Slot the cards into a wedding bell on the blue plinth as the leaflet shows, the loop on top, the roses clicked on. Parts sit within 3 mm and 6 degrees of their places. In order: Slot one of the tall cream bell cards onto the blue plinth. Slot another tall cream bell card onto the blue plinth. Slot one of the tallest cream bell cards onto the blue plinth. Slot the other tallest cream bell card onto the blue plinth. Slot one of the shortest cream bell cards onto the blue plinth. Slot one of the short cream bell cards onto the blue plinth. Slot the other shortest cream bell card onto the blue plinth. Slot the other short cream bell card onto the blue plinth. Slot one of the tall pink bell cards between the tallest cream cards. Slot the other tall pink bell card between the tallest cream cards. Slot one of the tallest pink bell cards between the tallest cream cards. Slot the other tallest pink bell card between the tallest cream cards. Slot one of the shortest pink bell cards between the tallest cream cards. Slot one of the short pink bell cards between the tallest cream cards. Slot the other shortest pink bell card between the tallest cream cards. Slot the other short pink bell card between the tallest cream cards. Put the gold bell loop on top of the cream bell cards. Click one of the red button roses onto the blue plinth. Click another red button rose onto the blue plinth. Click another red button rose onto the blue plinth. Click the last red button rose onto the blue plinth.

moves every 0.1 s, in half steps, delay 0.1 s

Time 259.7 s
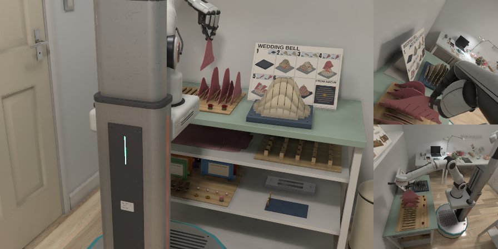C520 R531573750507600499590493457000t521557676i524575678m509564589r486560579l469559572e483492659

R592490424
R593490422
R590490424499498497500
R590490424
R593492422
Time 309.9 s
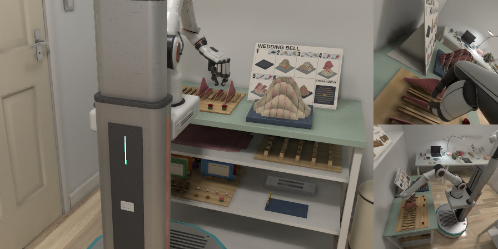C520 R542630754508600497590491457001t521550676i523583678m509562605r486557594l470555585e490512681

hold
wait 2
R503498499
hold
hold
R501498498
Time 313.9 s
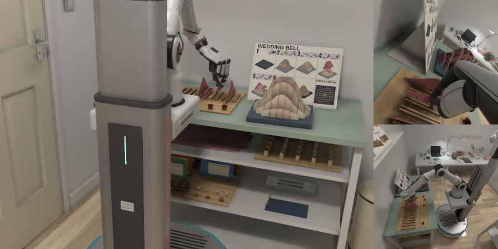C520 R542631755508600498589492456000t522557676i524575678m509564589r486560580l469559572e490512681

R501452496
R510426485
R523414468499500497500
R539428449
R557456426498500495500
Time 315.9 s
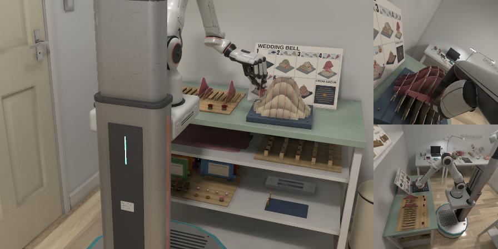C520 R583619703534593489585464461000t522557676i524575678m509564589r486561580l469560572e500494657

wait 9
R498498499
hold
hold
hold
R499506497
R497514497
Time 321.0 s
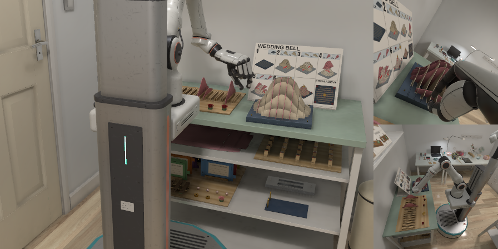C520 R565623720530595490585468459002t521550677i523583678m509563601r486557591l469557582e494499666

R426482574505502515500m500500503l501499501
R423482577505500515500m500499502r500500501
R423482577505500515500
R423480575506500513500
R429482571505500510500
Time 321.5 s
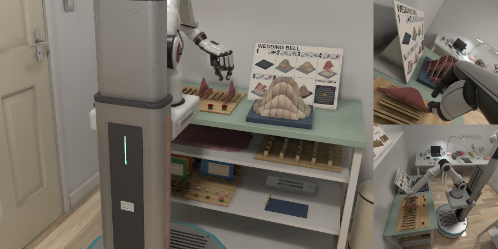C520 R543618741518598493588481457002t521550677i523584678m509562605r486557594l470556584e487502671

R434486564505500510500
R444490555505500510500
R453494548503500508500
R461502539502500505500
R471510530502500505500
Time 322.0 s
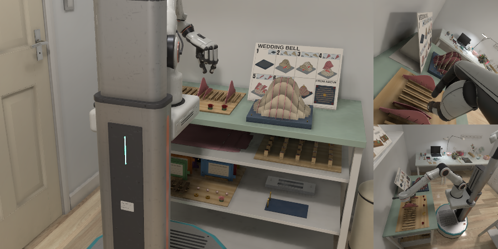C520 R524615759510599496589489456002t521550677i523584678m509562605r486557594l470556584e481509679

R484508513
R497502503
hold
hold
hold
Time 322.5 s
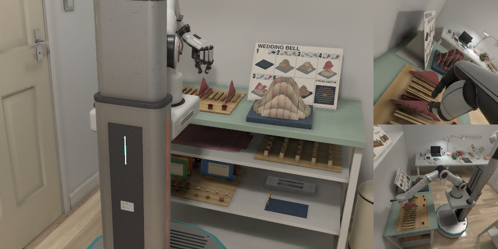C520 R521616762508600497589491456002t521550677i523584678m509562605r486557594l470556584e480511681

hold
hold
R503498497
hold
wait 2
R500514496502500501500
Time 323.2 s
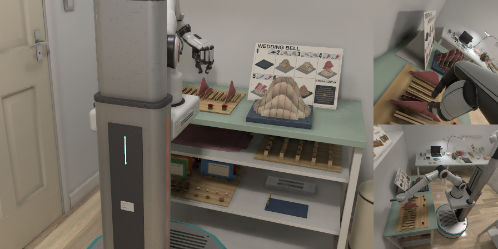C520 R521616762508600497589491456002t521550677i523584678m509562605r486557594l470556584e481511681

R500530494
R500532494
R501524496
R501520498
R501518498502500501500
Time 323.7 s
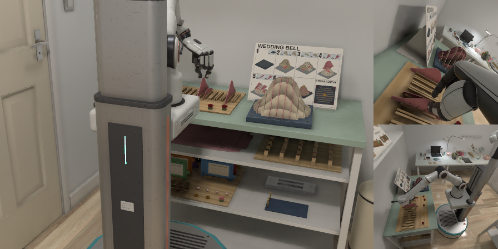C520 R521623761508600497589492456002t521550677i523584678m509562605r486557594l470556584e481513682

R499510497
hold
R501498498
Rt500504500i500498500
Rt500506500i500496500
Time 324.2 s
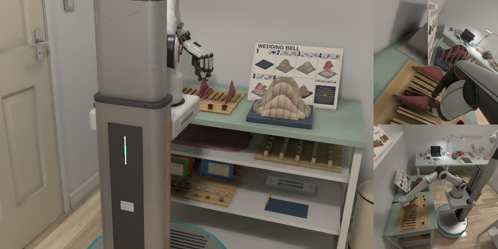C520 R521626761508600498589492456002t521550677i523583678m509562605r486557594l470556584e481513683

Rt500506500i500495500
Rt500506500i501495500
Rt500505500i501495500
Ri501495500
Rt500503498i500497498
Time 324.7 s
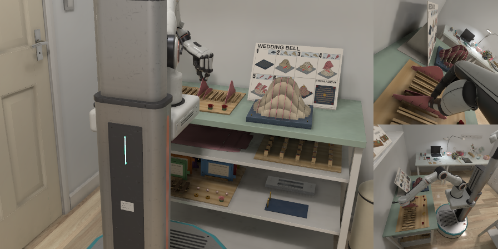C520 R521625761508600498589492456000t521557677i523578679m509562605r486557594l470556584e481513683

Rt501508497i501492497m500500497r500500497l500500498
Rt501513495i502489495m500499495r500500496l501500496
Rr500500496
R501494498i502488496m500500495r500500496l501501496
R501480498m500500495r500500496l501501496
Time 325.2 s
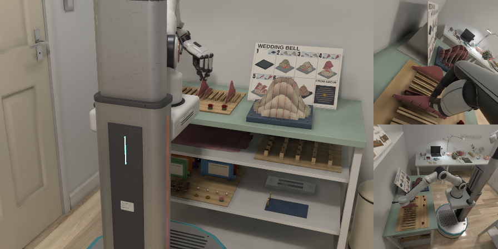C520 R521625761508600498589492456000t522559676i524577678m509561600r486557589l470556580e481513683

R501464498r500501496
R501460498m500500496r500501496l500501497
R501466498m500500496r500501496l500501497
R501480498
Rm500501496r499501497l500501497
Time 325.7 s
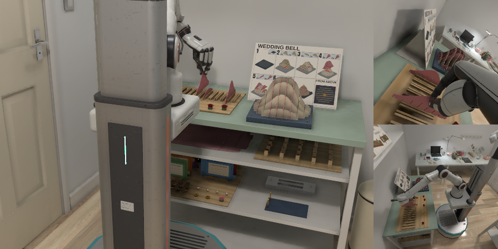C520 R521617762508600498589492456000t521559676i523576678m509561593r486558583l470558575e481510680

R501498496
Rm500501497r499502498
Rm500502498l500501499
hold
R503482497r500502499
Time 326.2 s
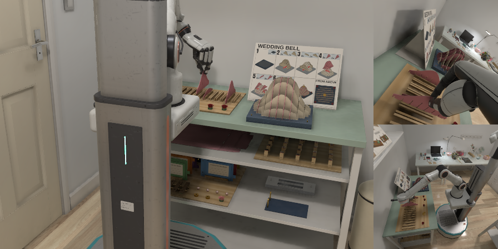C520 R521617761508600498589492456000t521559676i523576678m509564589r486560580l469559572e481510680

R507454492
R521434478
R541432460501498498500
R559446444
R574462432498500499500
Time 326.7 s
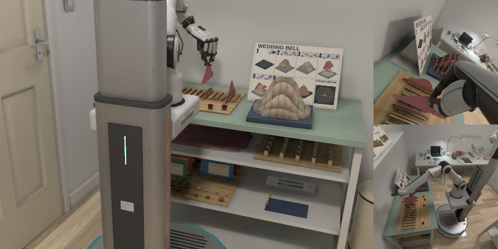C520 R530603754509600499590492457000t521559676i523576678m509564589r486561580l469560572e483500670

R581476424
R584482423
R585482421499500497500
R585484421
R582484423497500497500
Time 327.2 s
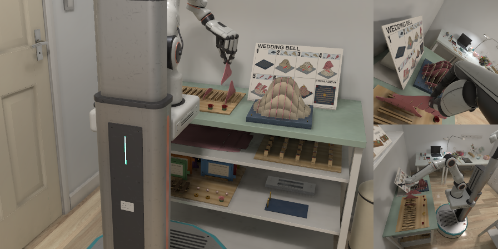C520 R553598734508600498590492457000t521559676i523576678m509564589r486561580l469560572e490490655

R584484423498498495500
R584484423
R581484424
R575484429498500495500
R568488436
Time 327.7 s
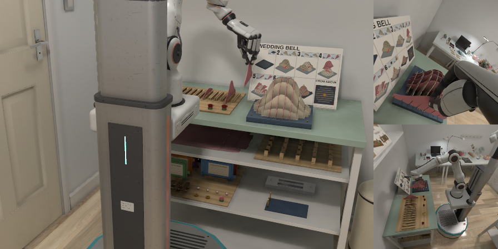C520 R573594716510599498590490458000t521559676i523576678m509564589r486561580l469560572e493486645

R557492447
R547494456499500497500
R538498463
R534504468500500496500
R524510477
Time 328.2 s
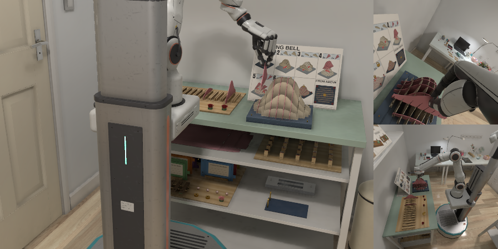C520 R587593703511599497590489459000t521559676i523576678m509564589r486561580l469560572e496484639

R515512484499500497500
R507512492
R504508495
hold
R499500497t502512496
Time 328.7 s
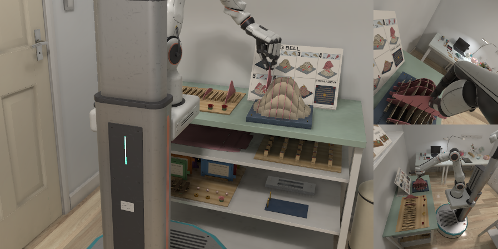C520 R590596700513599497590487459000t521559676i523576678m509564589r486561580l469560572e498485639

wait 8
R498498499
hold
hold
hold
R498506499
R496512499
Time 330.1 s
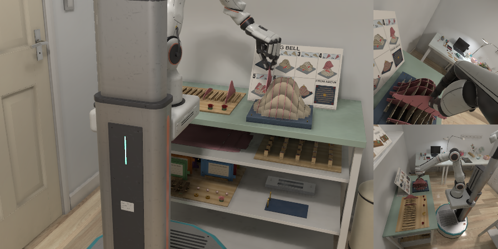C520 R590596700513599497590487459000t522559676i523576678m509564589r486561580l469560572e498485639

R497516497500498500500
R499514497
R500512500
R498514499
R499526497
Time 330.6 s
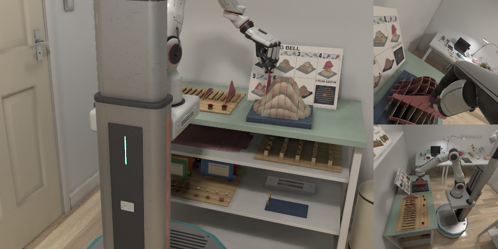C520 R590600700513599497591487460000t522559676i523576678m509564589r486561580l469560572e499485640

R499538497
R498540499
R498534499501500498500
R499526497
R501520498499500497500
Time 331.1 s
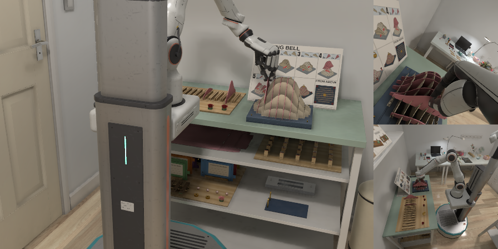C520 R590610700513599497591486460000t522559676i523576678m509564589r486561580l469560572e502488645

R499516497497500492500
R496514499495500485500
R496520500496500483500
R496528500497500486500
R497530501497500486500
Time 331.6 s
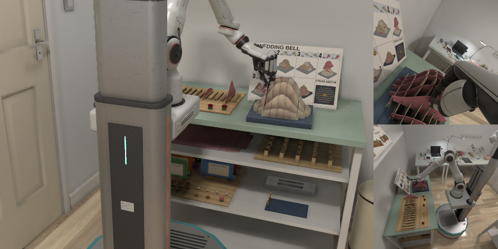C520 R590616700523597494589476460000t522559676i523576678m509564589r486561580l469560572e503491650

R496528499495500485500
R498524499496500488500
R499518497497500490500
R501510498
hold
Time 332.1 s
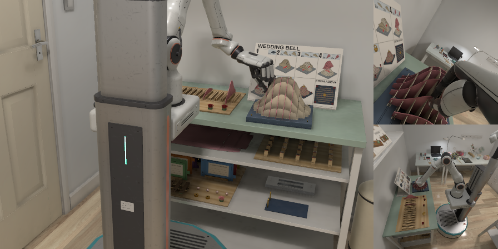C520 R590622700533594491586466461000t522558676i523577678m509564589r486561580l469560572e504495656

hold
Rt502508498i501491497
Rt501503499i501497499
Rt500499500i500501500
Rt500499500i500501500
Rt500498500i499502500
Rt500498500i499503500
Rt501497500i500504500
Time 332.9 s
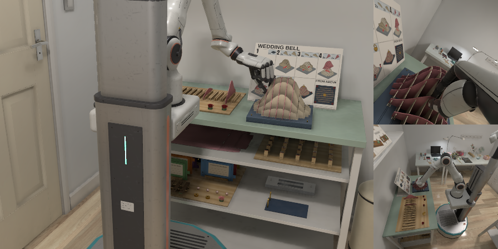C520 R590622700533594491586466461000t521555677i523578678m509564589r486561580l469560572e504495657

R499498497t501498499i500502500
Ri500502500
hold
R501496498i500503500
R498482499t500500501
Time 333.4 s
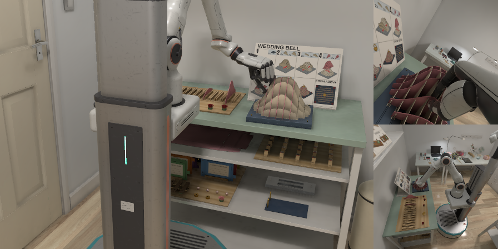C520 R590622700533594491586466461000t522553676i523579677m509564589r486561580l469560572e504495657

R496466500t500498501i499506501m500500503r501499502l500499502
R483462511501500503500t499497500m500498509r500499505l501496504
R469470524t500498500i498505501m500499506r500498505l500498506
R449484542500502504500t500498500i499501500m500499509r500498509l501497506
R433502555502502507500i500498500m500499507r500498507l501499508
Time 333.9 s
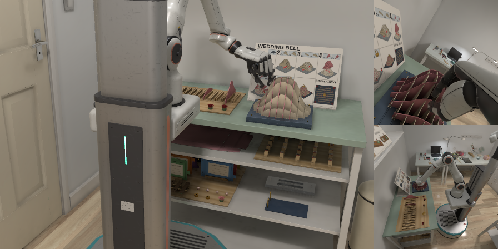C520 R585615704532594491586467461003t521550676i522586678m509563596r486559585l469557577e499492655

R426512563502502507500m499499507r500499507
R422516568502500507500m499500503r499500503l501500503
R421518570503500510500m500500503r499500502l500500501
R420518574503500510500m500500502
R419518576505500510500
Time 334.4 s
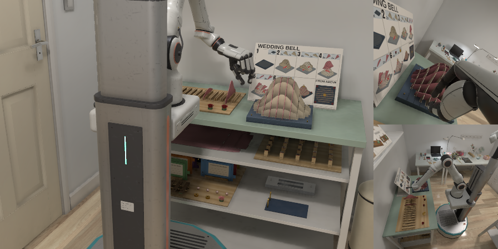C520 R566618721527596492587472460002t521550677i523583678m509562604r486557593l470555584e494496662

R421518576504502512500r500500501
R425516576503502514500
R426516579505500515500
R433516573506500513500
R437516568506500513500
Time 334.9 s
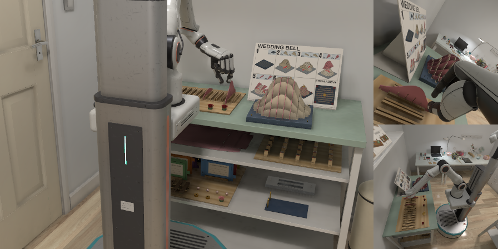C520 R544623742518598494589482458002t521550677i523583678m509562605r486557594l469555584e488504674

R447516559504500512500
R457516550505500510500
R468520537503500508500
R476522527504500506500
R488516515
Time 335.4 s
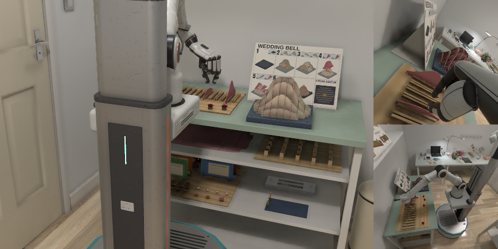C520 R530628757509599496589490456002t521550677i523583678m509562605r486557594l469555584e484513682

hold
hold
hold
hold
hold
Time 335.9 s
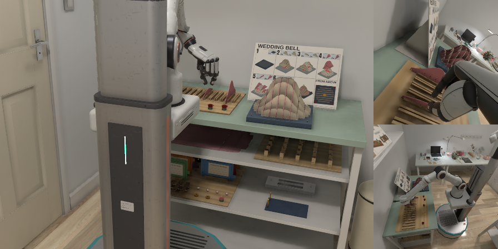C520 R528630759508600498590492456002t521550677i523583678m509562605r486557594l469555584e484514683

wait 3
R501514496
R500530494
R498532495
R499524497503500499500
R501520498
